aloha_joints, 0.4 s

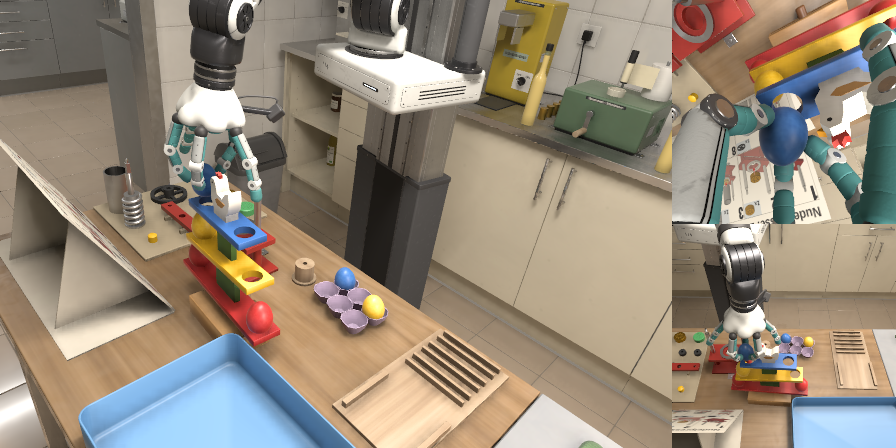R joints -30 38 88 -7 49 18, 614 287 283, 12 -4 -99, 95 28 11, 35, tips 0 -27 147, 90 -29 144, 15 20 147, -15 20 147, -96 -31 142. Torso joints 880. Base. Camera 876 994 657, -52 -68 -52, -83 56 9
[-0.516, 0.666, 1.534, -0.130, 0.856, 0.316, 0.22, 0.000, -0.027, 0.147, 0.090, -0.029, 0.144, 0.015, 0.020, 0.147, -0.015, 0.020, 0.147, -0.096, -0.031, 0.142, 0.880, 0.000, 0.000, 0.000]

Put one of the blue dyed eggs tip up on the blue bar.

[-0.520, 0.696, 1.542, -0.129, 0.822, 0.324, 0.13, 0.000, -0.019, 0.143, 0.090, -0.029, 0.145, 0.011, 0.014, 0.144, -0.012, 0.015, 0.144, -0.096, -0.031, 0.143, 0.880, 0.000, 0.000, 0.000]
